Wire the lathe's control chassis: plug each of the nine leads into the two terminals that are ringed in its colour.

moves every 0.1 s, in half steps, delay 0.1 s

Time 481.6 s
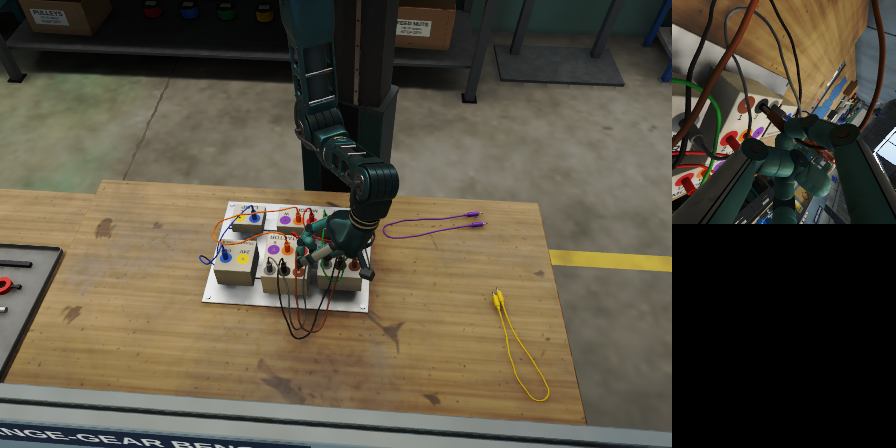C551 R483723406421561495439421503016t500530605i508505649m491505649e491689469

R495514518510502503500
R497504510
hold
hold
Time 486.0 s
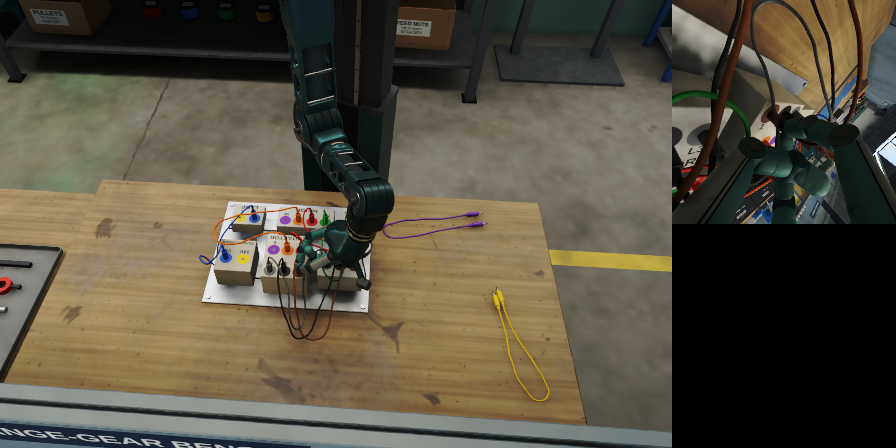C551 R482731409422563499437422500015t500529605i508505649m492505649e491689470

hold
hold
Rt500500498i509505499m491505499
hold
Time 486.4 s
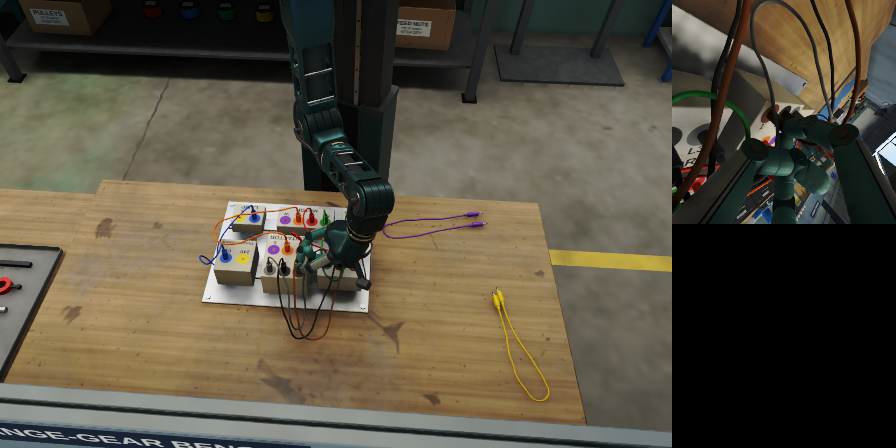C551 R482731409422563499437422500015t500530606i508504649m492505649e491689470

Ri509505499m491505499
Ri504502502m496502502
Rt500500501i500500504m501500504
Ri497498503m504498503
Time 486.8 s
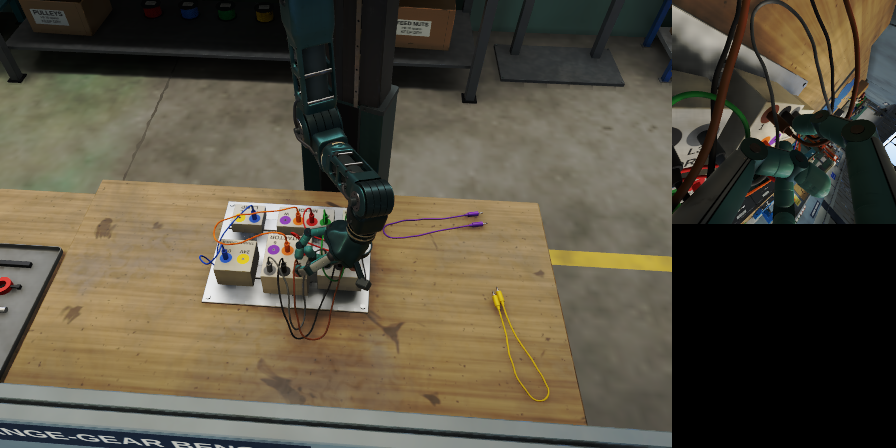C551 R482731409422563499437422500029t500530604i516510649m483510649e491689470

Rt500500502i497499502m503498502
Ri498499501m502499501
hold
hold
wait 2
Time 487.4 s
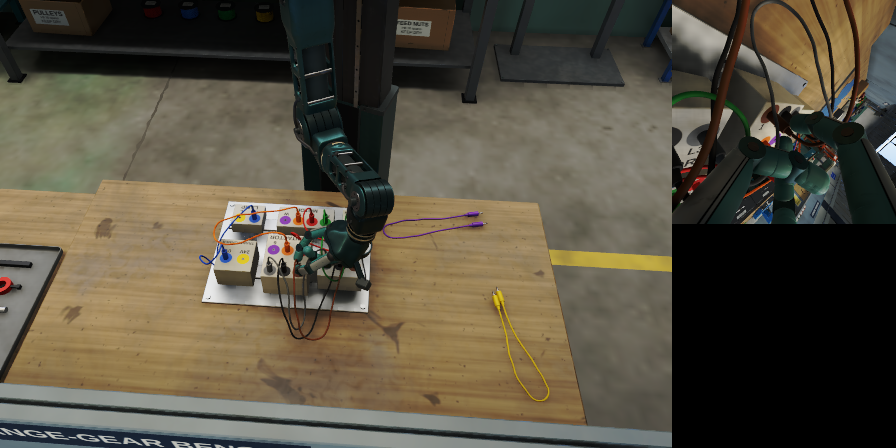C551 R482731409422563499437422500025t500530607i514508652m486508652e491689470

hold
hold
R514488501
R530474502498500498500
R546458499487498493500
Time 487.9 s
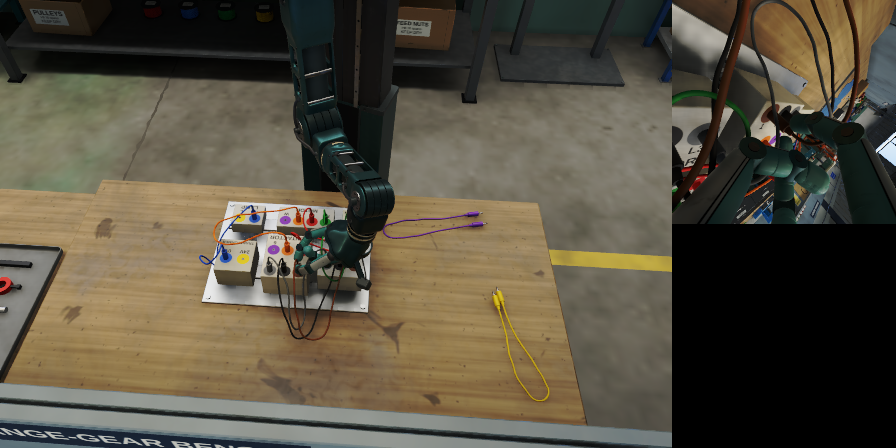C551 R483730409422563499437422500024t500530607i514508652m486508652e491689470

R552446498475494488500
R543440507466488476500
R535440516465484462500
R552450521474480448500
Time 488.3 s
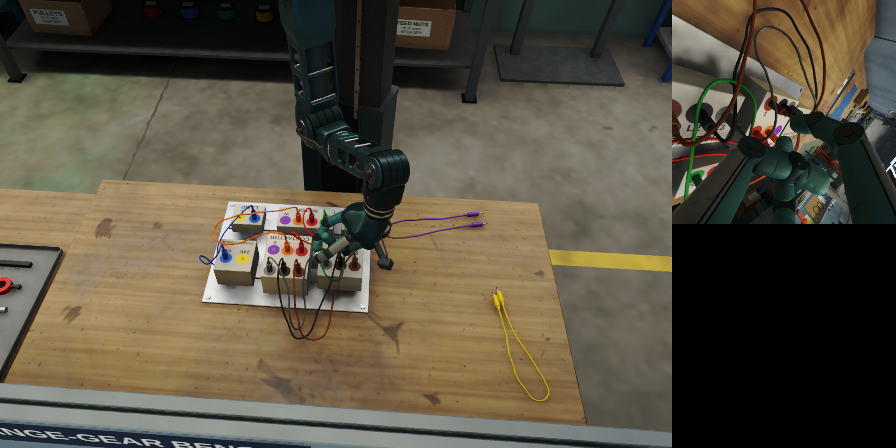C551 R493720409429569485429430508024t500530607i514508652m486508652e490690473

R578464523488478437500
R594480522505476433500
R602496519522474434500
R603514515538472441500
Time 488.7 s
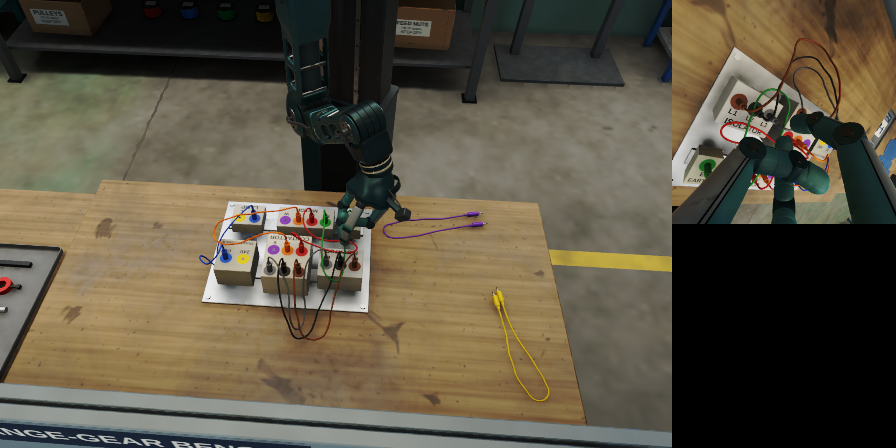C551 R508713414467590470406466501024t500530607i514508652m486508652e486690481

R601532517549468451500
R597550517547466451500
R593566516540472447500
R587580518530490438500
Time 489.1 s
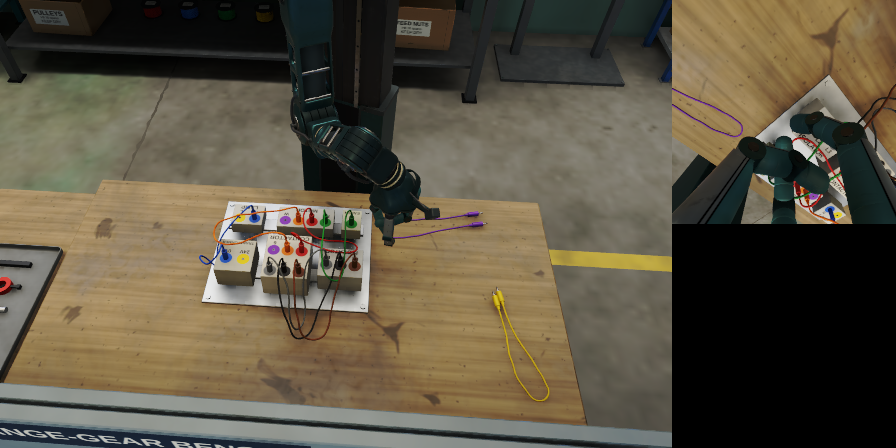C551 R531718418508600496403506475024t500530607i514508652m486508652e489690473

R581586518520508435500
R575588519514520439500
R569584517509522449500
R551568513506518468500
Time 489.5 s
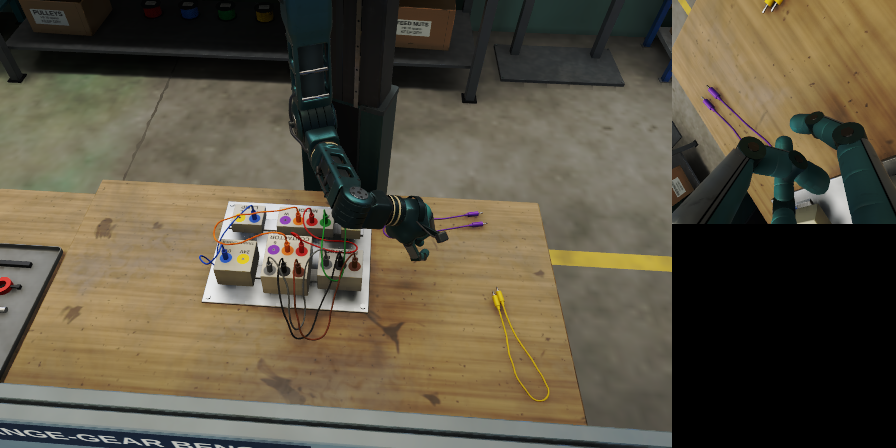C551 R550735422549587511416550480024t500530607i514508652m486508652e488690476

R535546508505512482500
R518524503501506492500
hold
R498502500500502500500
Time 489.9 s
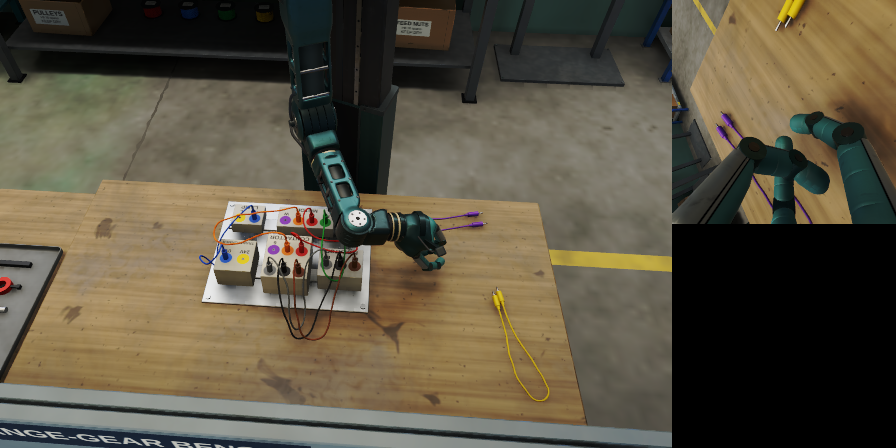C551 R558744424563577509424564489024t500530607i514508652m486508652e488690476

hold
B499500500
B492500500
B478500500
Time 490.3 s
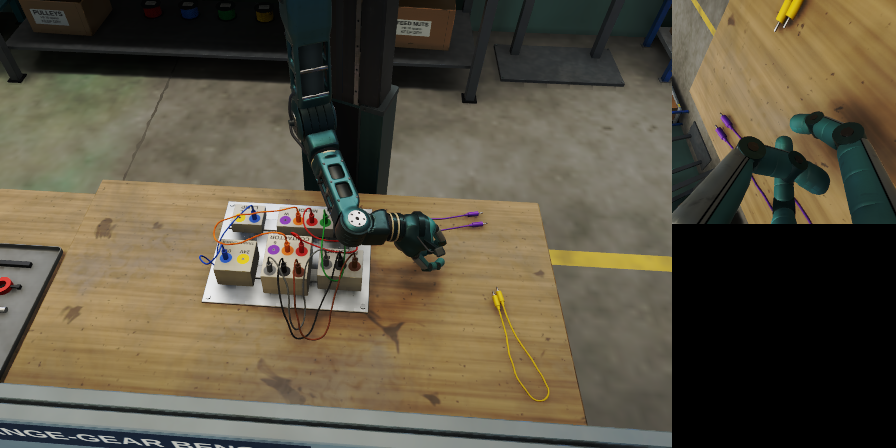C551 R558745425564577509424564490024t500530607i514508652m486508652e488690477

B462500500
B450500500
B443500500
B441500500
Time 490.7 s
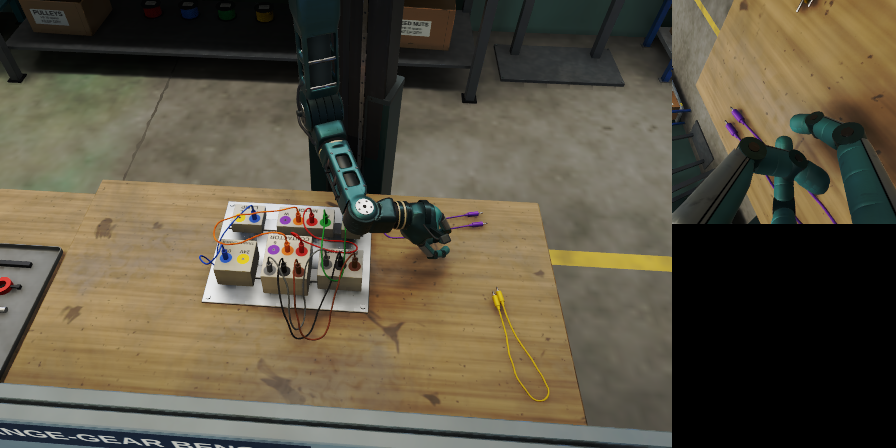C551 R564745436564577509424564490024t500530607i514508652m486508652e494690489

B444500500
B452500500
B464500500
B479500500
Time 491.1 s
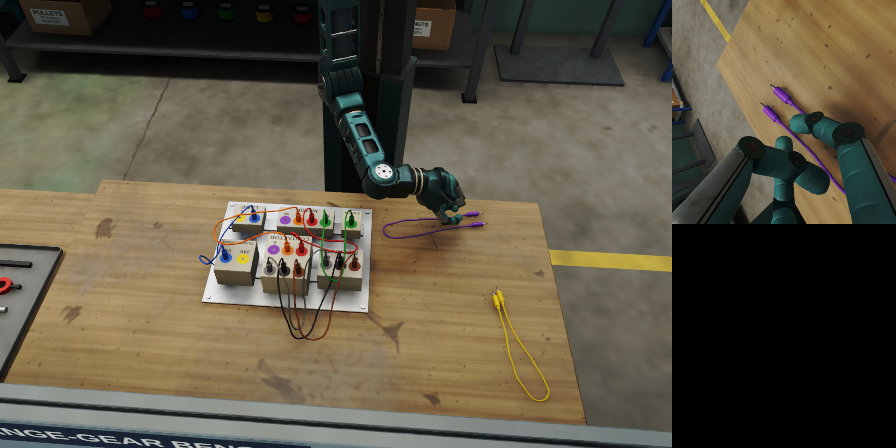C551 R574745459563577508424564489024t500530607i514508652m486508652e504690510

hold
hold
hold
hold
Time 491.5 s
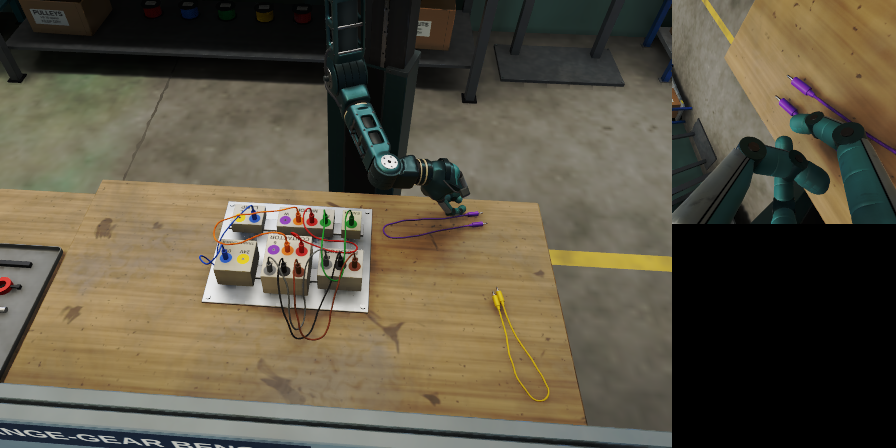C551 R576745463563577508424564489024t500530607i514508652m486508652e506690515

hold
hold
R510514505
R518528505
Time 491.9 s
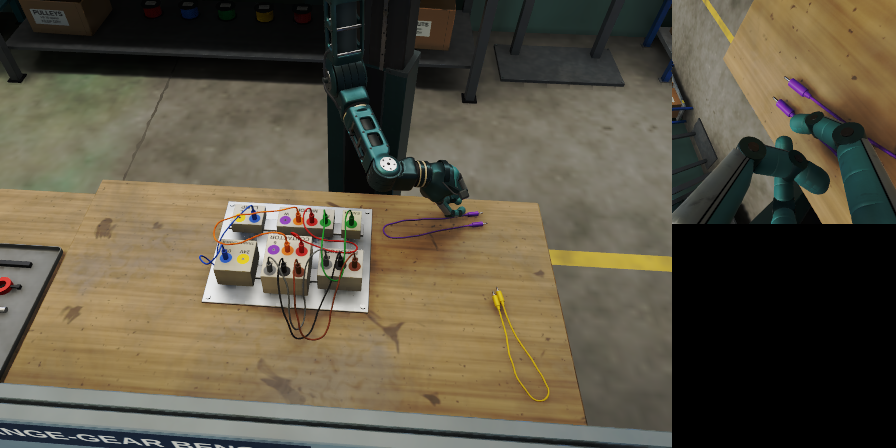C551 R576745463563577509424564490024t500530607i514508652m486508652e506690515

R522534502500498500500
R520532503
R516530505
R510524505
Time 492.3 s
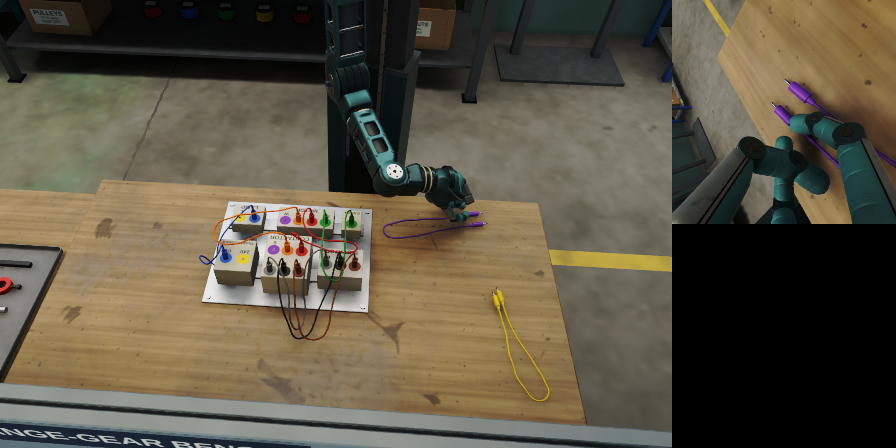C551 R580751464563577509424564489024t500530607i514508652m486508652e508690512

R504518502
R502512500
Ri501500501
R500506500500500500500i502501502m498501502
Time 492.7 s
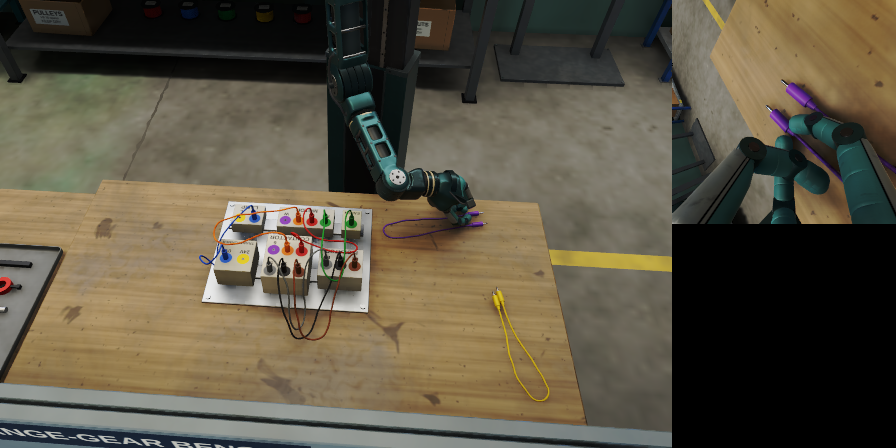C551 R582754464564577509424564489023t500530607i513507651m487507651e509689510

Ri504502503m497502503
Ri505503503m496502503
Rt500499497i493496499m507496499
Ri488493493m512493493
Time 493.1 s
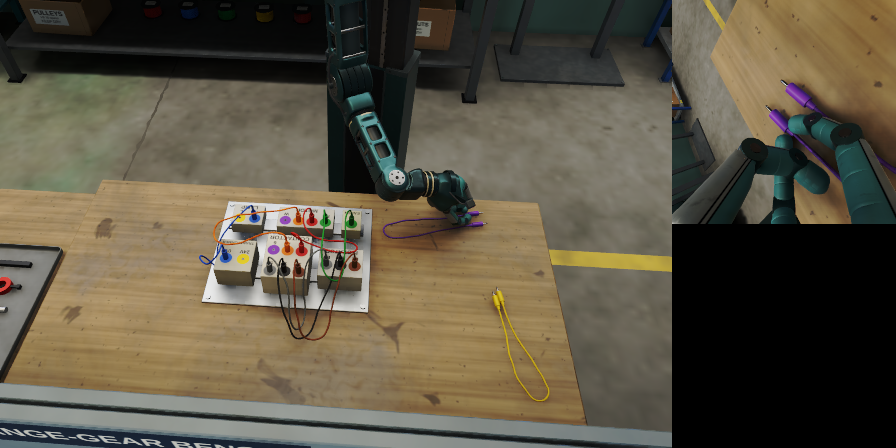C551 R582754464564576509424565489022t500530607i512507652m488507652e509689510

hold
Ri493497495m507497495
Ri494497496m506497496
R500502500t500500501i494497497m506497497
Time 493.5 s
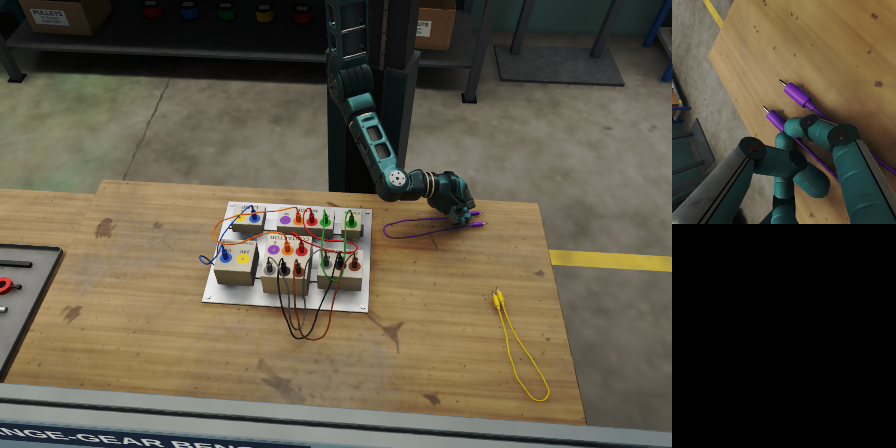C551 R582755464564577509424564489016t500529604i509505650m491505650e509689509

Ri494497497m506497497
hold
hold
hold
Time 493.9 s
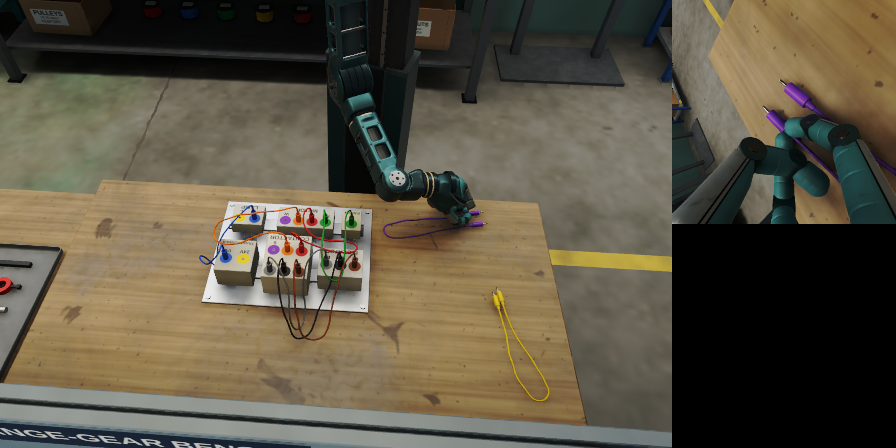C551 R582755464564577509424564489016t500529605i509505650m491505650e509689509

R502506500t500500499
R502508500
R502510500
R502506500t500500501
R500494500
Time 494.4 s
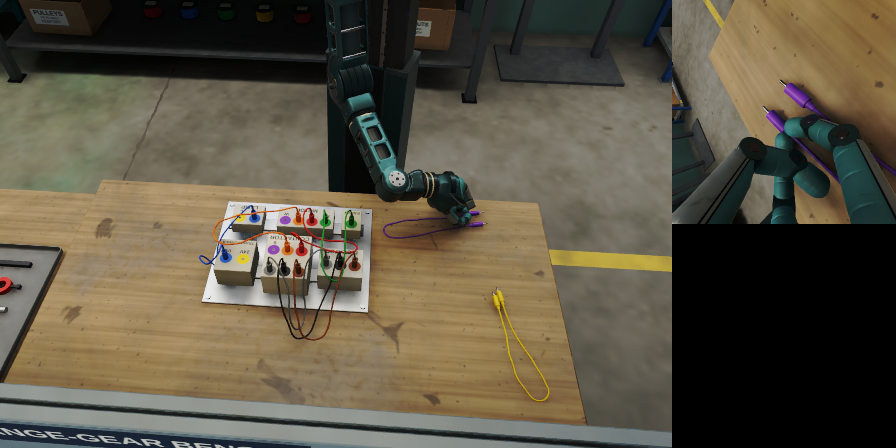C551 R582755464564576509425565489016t500529604i509505650m491505650e509689509

R500478500t500501502
R500464500t500501502
R498462500m508496496
R498476502m509495495
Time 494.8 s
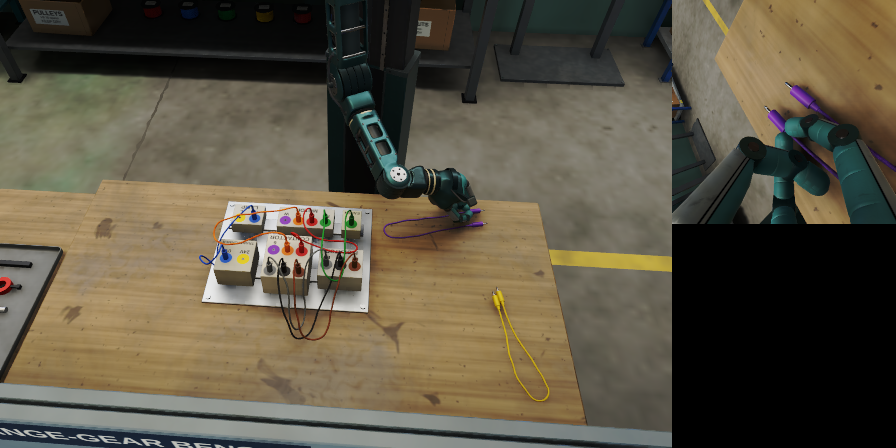C551 R582751464563577509424564489016t500529606i509505650m491505650e508690511

Rt500500498m509495494
hold
Ri493496496
hold
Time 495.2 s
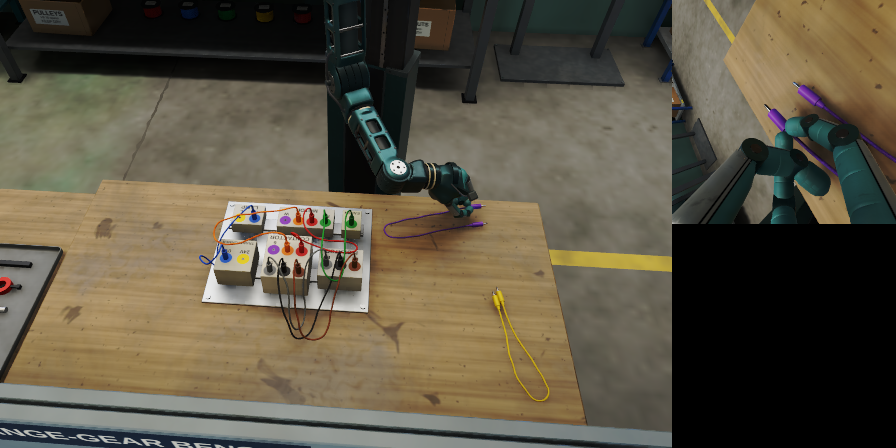C551 R582748464564577509424564489016t500530605i509505651m493504649e507690513

hold
R498484500
R494466500496500500500
R484448499482500501500
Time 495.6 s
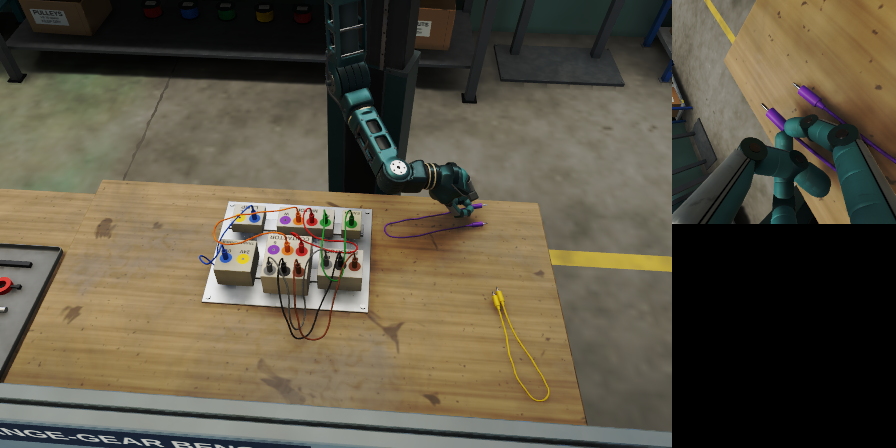C551 R582747464564577509424564489015t500530605i508505650m493504649e507690513

R472436500468502504500
R463422490452502507500
R460416477438500508500
R459422451433498511500
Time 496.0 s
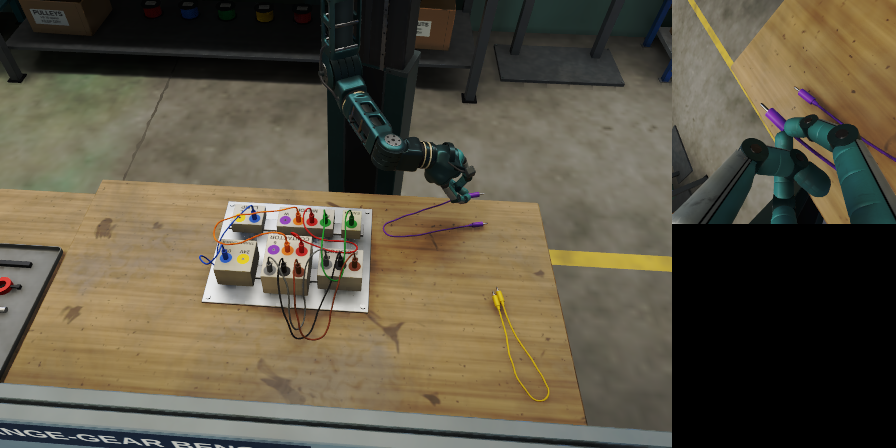C551 R577734463561579492422558476015t500530605i508505650m493504649e502690524

R457436429435498514500
R452452415437496516500
R444466412441494518500
R432476416443494522500
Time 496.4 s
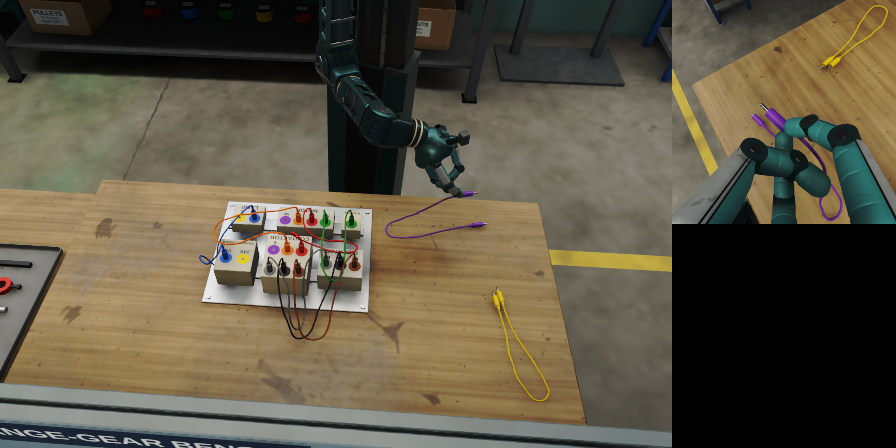C551 R567720449555571456419533452015t500530605i508505650m493504649e502689528

R421480425446494524500
R410486440447492524500
R400490451451492523500
R393492465454490525500
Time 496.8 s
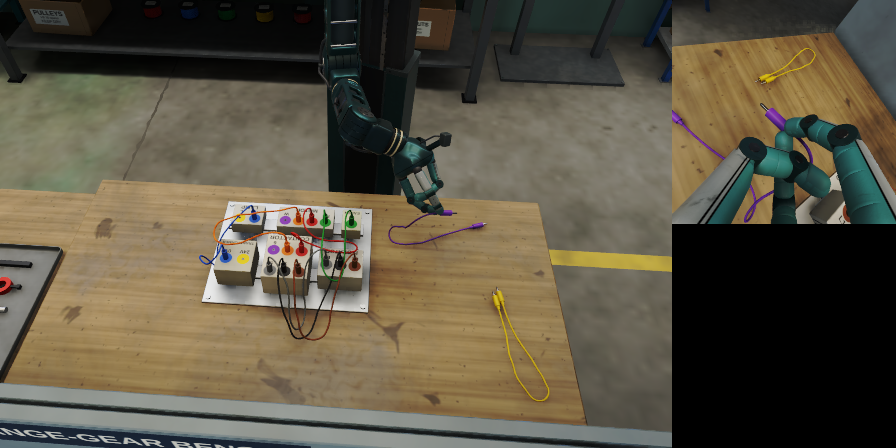C551 R551715432548557433419499441015t500530605i508505650m493504649e504690526

R390494477458490527500
R387496492460490527500
R388496506462490529500
R389498524462488533500
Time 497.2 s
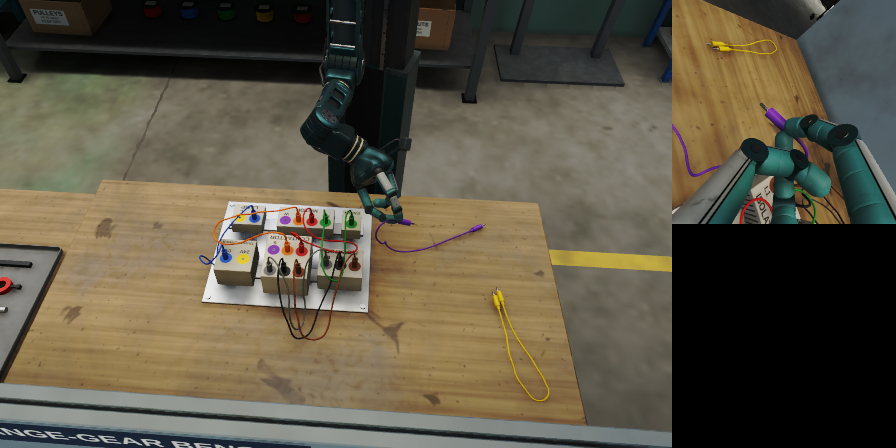C551 R528713426545541421427466441015t500530605i508505650m493504649e506690525

R392498537462488535500
R397500551461488541500
R406500561459486547500
R418500568458484555500
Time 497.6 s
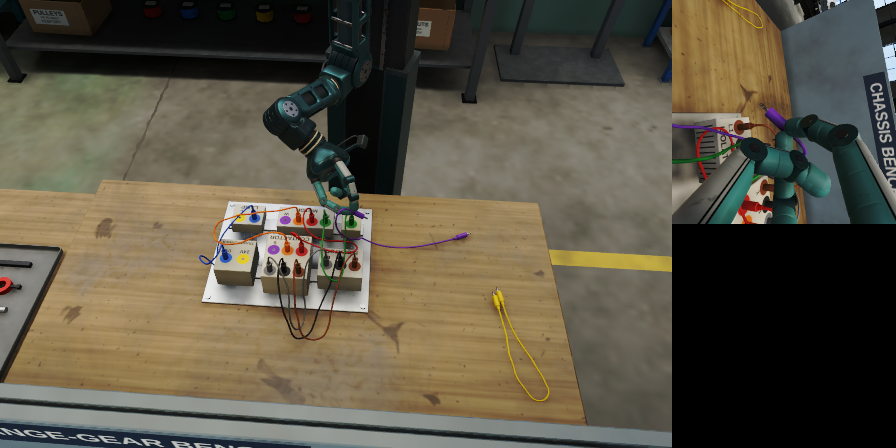C551 R505713433544529415445434449015t500530605i508505650m493504649e509690525

R431502569460480559500
R446504566468472562500
R456504559476466564500
R455508551484460563500
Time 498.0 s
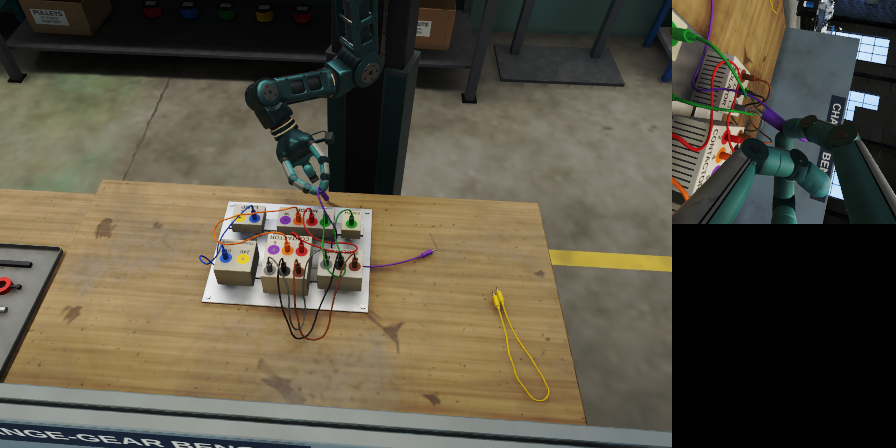C551 R490713447547523415484407466014t500530605i507504649m493504649e515689525

R447514540492456559500
R427526521499456544500
R414542504506460528500
R425566495511470513500
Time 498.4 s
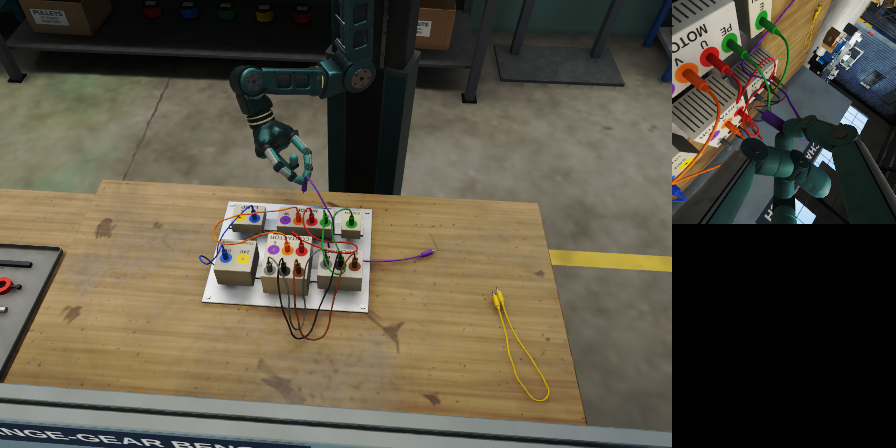C551 R478716456560538429531408476014t500530605i507504649m493504649e508690520

R452580495510480503500
R480572497506490500500
R496550500
R504526502
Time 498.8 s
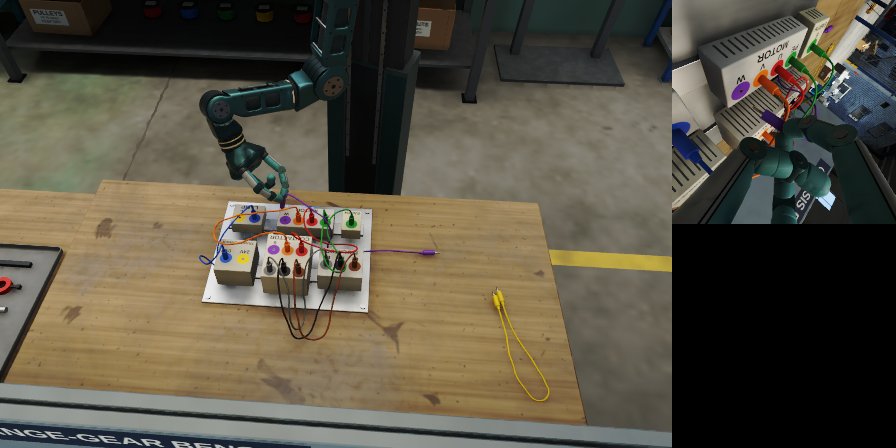C551 R467731455569544442538411477014t500530605i507504649m493504649e494689514

hold
hold
hold
hold
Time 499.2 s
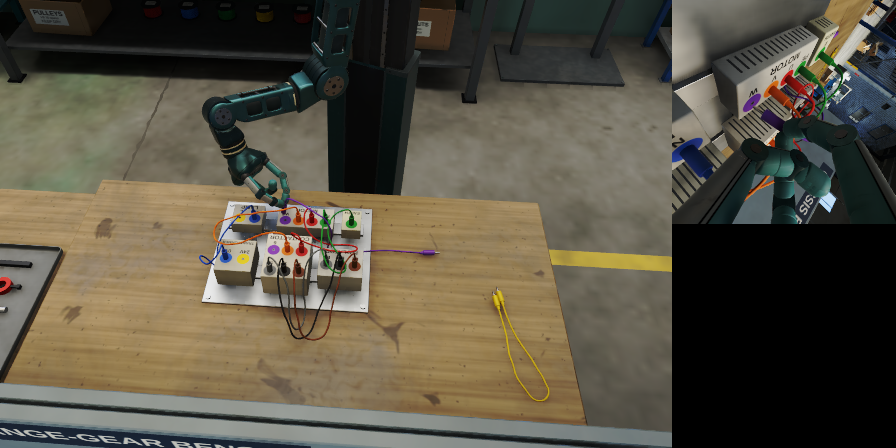C551 R468734456568545442539411477014t500530605i507504649m493504649e494689514

hold
hold
hold
R498502496497500490500
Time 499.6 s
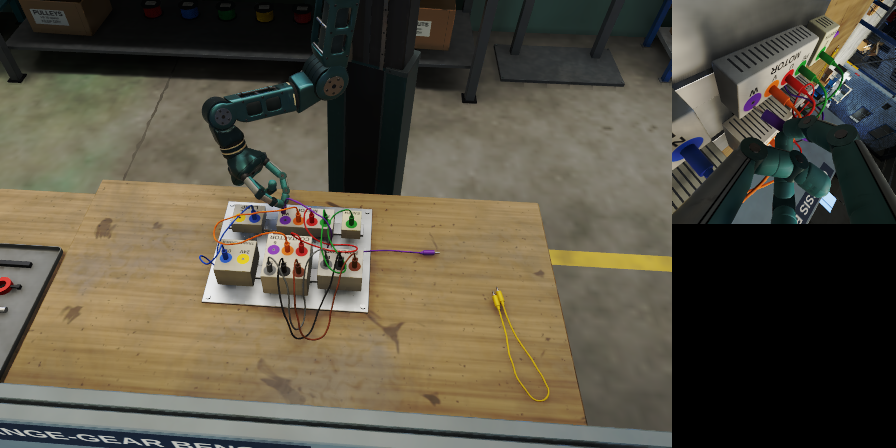C551 R468734456568545442539411477014t500530605i507504649m493504649e494689514

R496504494495500480500
R494504494492500476500
R496504494493500478500
R498502496495500486500
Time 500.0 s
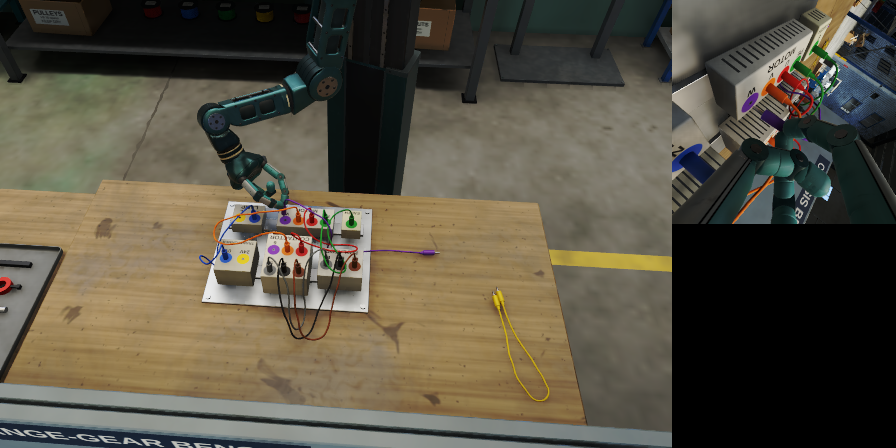C551 R467735455573535441529406480014t500529605i507504649m493504649e490688512

hold
hold
hold
hold
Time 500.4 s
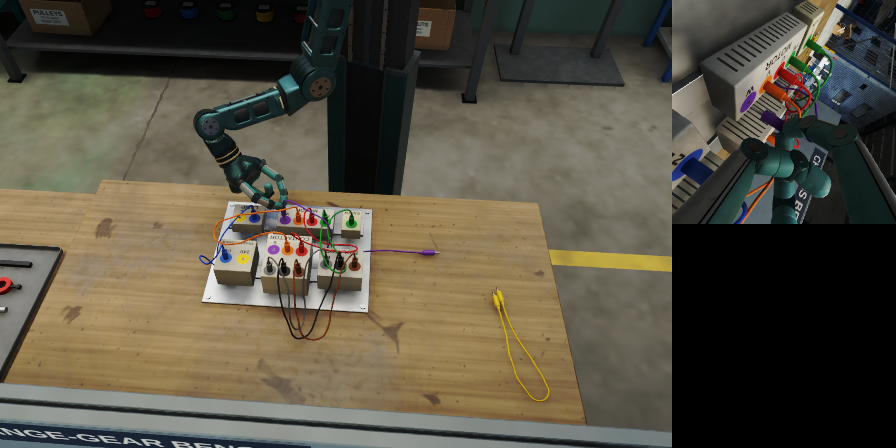C551 R467735454575529440523404482014t500530605i507504649m493504649e487688511

R502502500500500498500
R502506500498500494500
R502508500
R500508500
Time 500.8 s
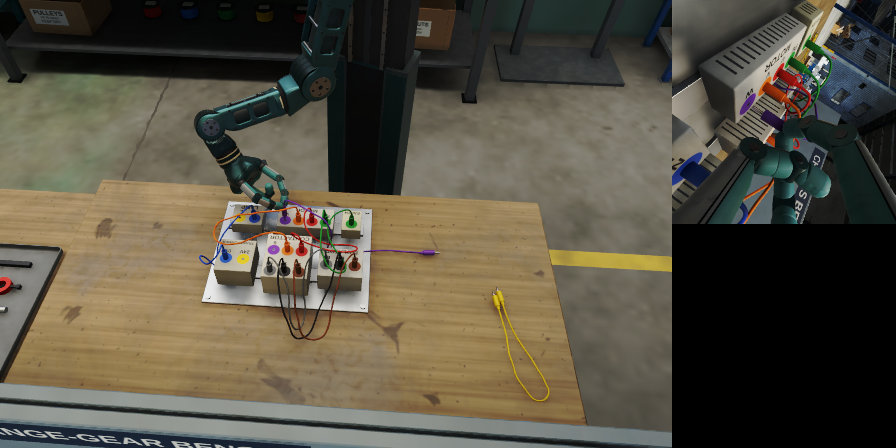C551 R467735454575528440521404482014t500530605i507504649m493504649e487688511

R500510500
R500512500
R500514500
R500514500
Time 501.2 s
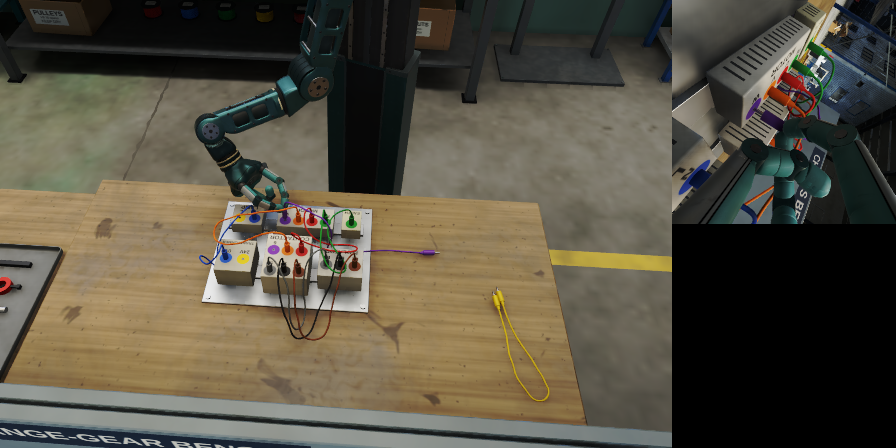C551 R467737454575527440520404483014t500530605i507504649m493504649e486688511

hold
hold
hold
Rt500500502i509505499m491505499
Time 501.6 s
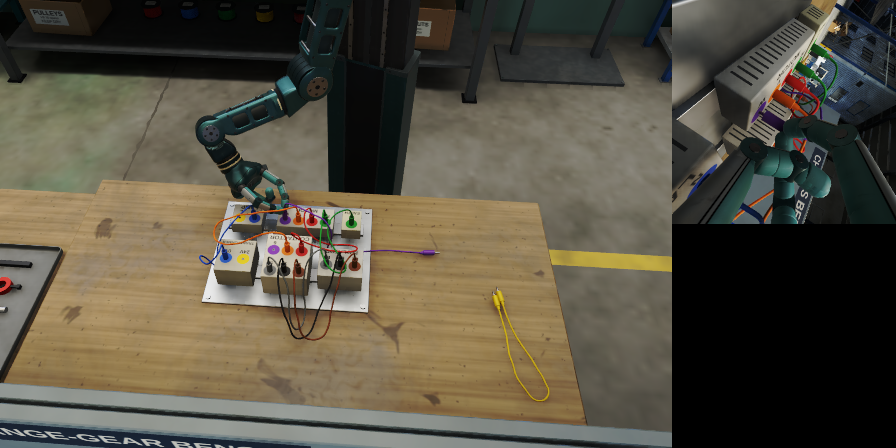C551 R467739454575526440520404483014t500530605i507504650m493504649e485687511

hold
Ri509505499m491505499
Rt500500499i504503502m495503502
Rt500499498i500500503m500500503
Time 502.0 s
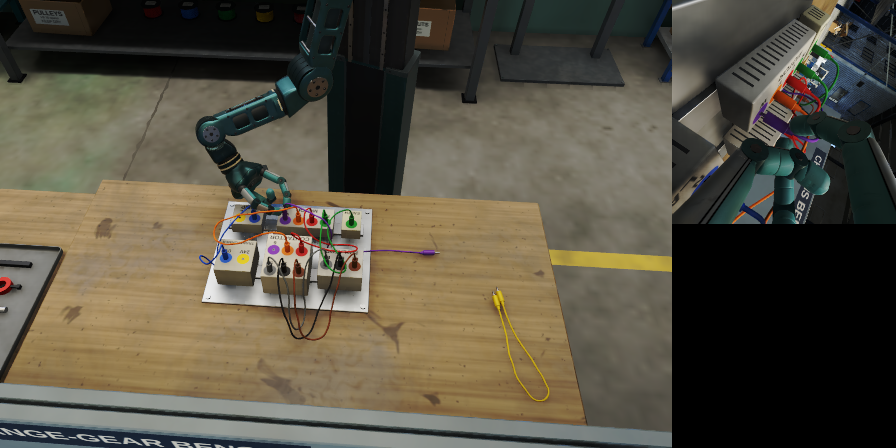C551 R467739454575527440521404483026t500530607i515509648m485508648e485687511

Ri497499503m503498503
Ri497498502m503498502
hold
Rt500501501m500500501
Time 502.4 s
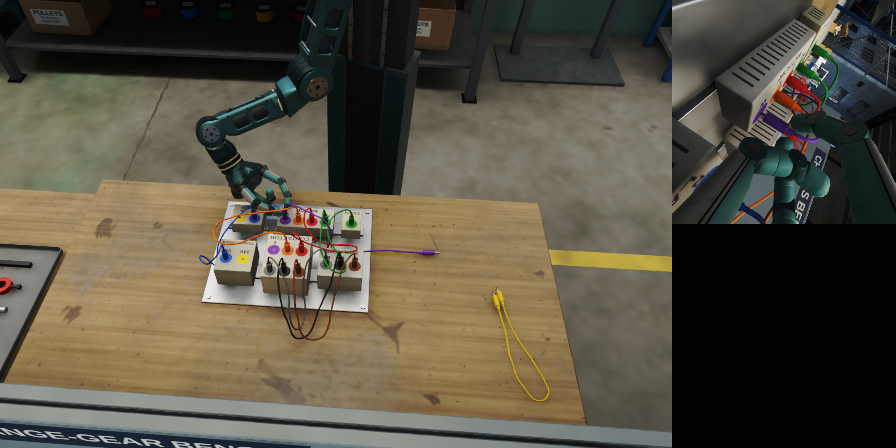C551 R467739454575527440521404483025t500529604i515508652m486508651e486687511

Rt500501502m500500501
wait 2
R504496498
R506494498
R504494498
R502498500
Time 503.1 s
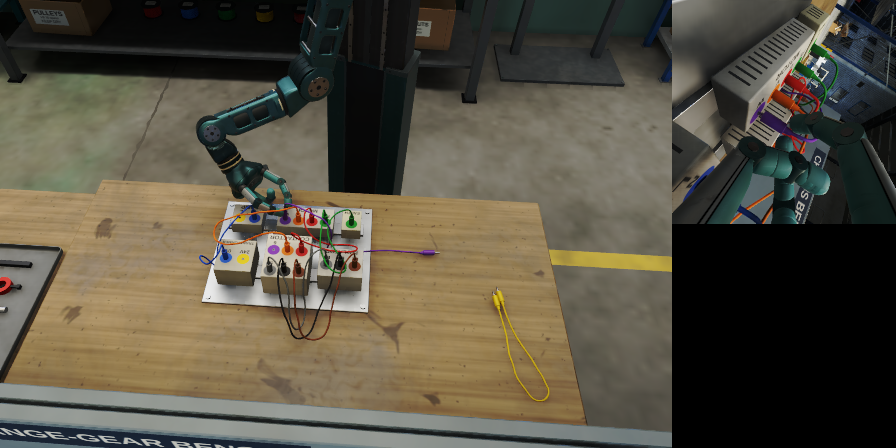C551 R468739454575527440521404483024t500530606i514508652m486508653e486688511

hold
hold
Ri490494498m508495499
Ri482490489m518490489
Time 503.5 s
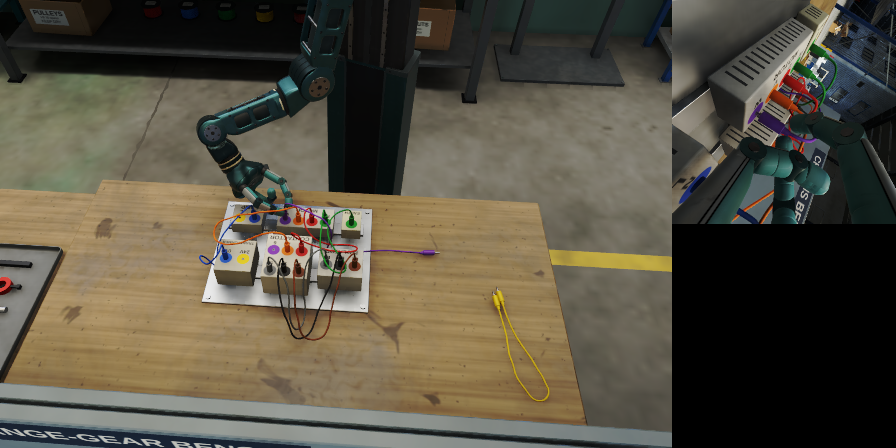C551 R468738454575527440521404483024t500530606i513508652m486508653e486688511

Ri482490488m518490488
Ri482490487m518490488
Ri483490487m518490487
Rt500500499
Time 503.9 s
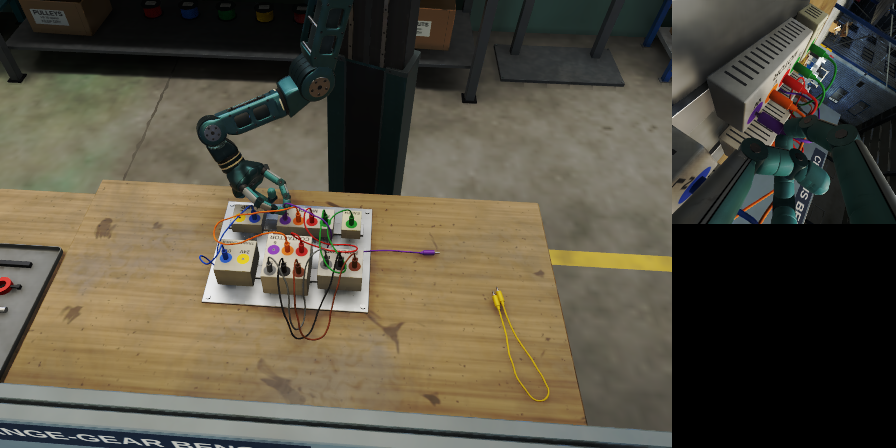C551 R468738454575527440521404483016t500530607i508504650m491505651e486688511

Rt500500498
hold
R500500500
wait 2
R500506500
R500514498
R500524498
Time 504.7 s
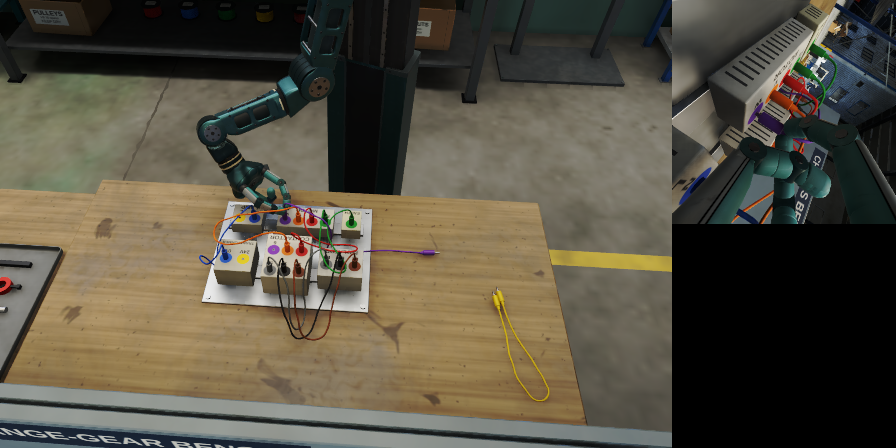C551 R468739454575527440520404483016t500530604i508505650m491505651e486688511

R500532498
R500526500
hold
R500508500t500499500
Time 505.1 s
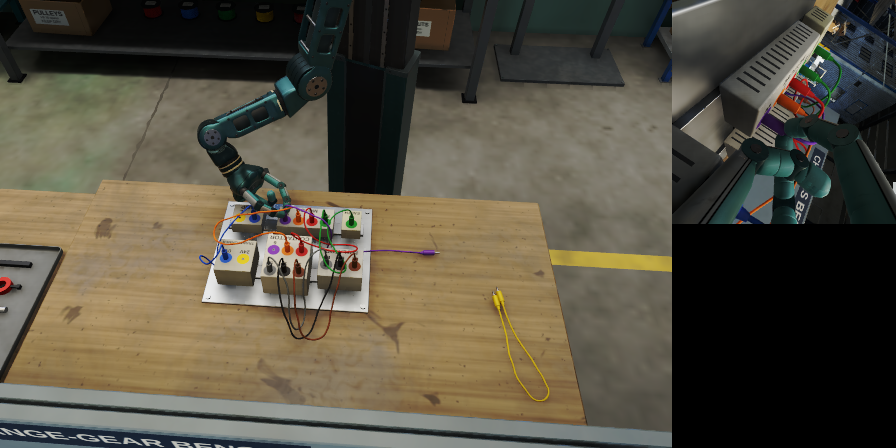C551 R468741454576525440520403484017t500530605i508505649m491505651e485687510

R500500500
R500500500t500500501
hold
Rt500501502
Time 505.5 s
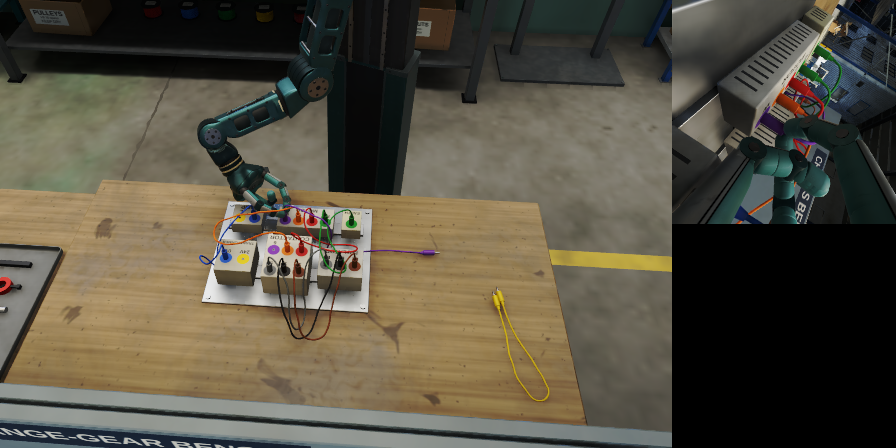C551 R468740454575527440520404483016t500529605i508505649m491505650e486688510

hold
Ri500500498m500500498
Ri509505499m491505499
Rt500499498
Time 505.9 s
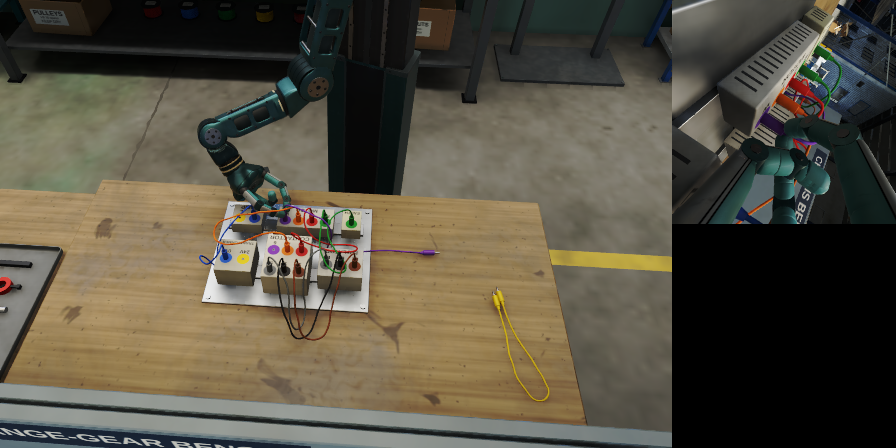C551 R468740454575527440521404483018t500530607i509505649m489506650e486687510

Ri509505498m490506499
R500498500i503502503m498501502
Ri498499504m503498503
Ri495497502m505497502
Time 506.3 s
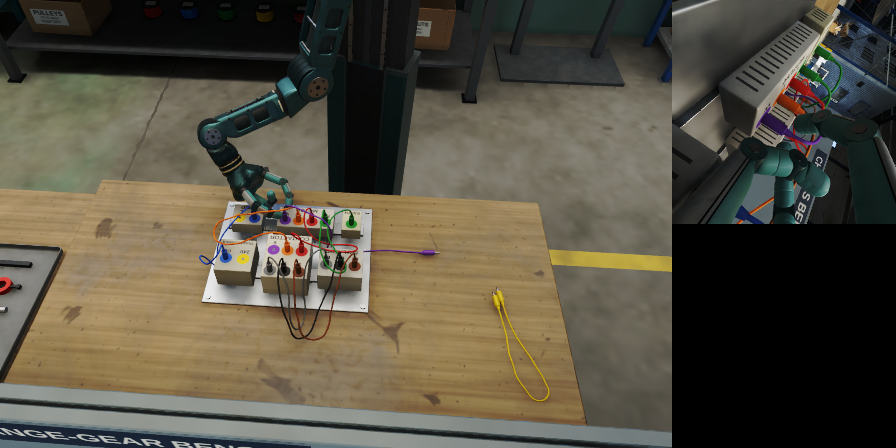C551 R468740454575527440521404483031t500529605i517510649m481511650e486687510

Rt500500501i497498502m504498501
hold
Rt500501502
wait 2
R489488509
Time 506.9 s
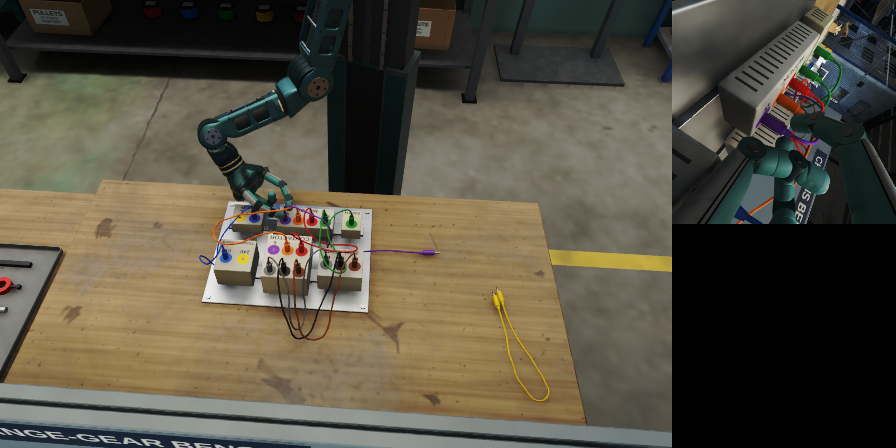C551 R468740454575527440521404483025t500530607i514508652m486508652e486687510

R477470520500502500500
R470446526500508500500
R476428526502514498500
R503424512502528494500
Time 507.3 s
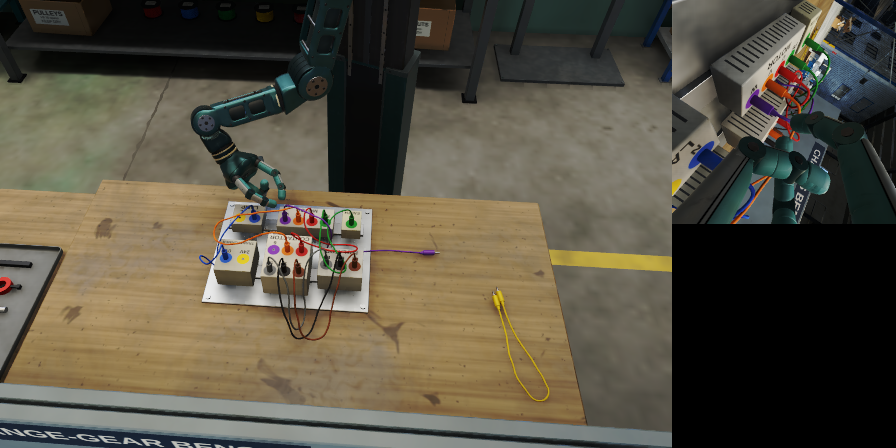C551 R463732457573527437520404482025t500530607i514508652m486508652e486688512

R536430496501542490500
R569446481504554478500
R586462470510558463500
R571478459515556449500
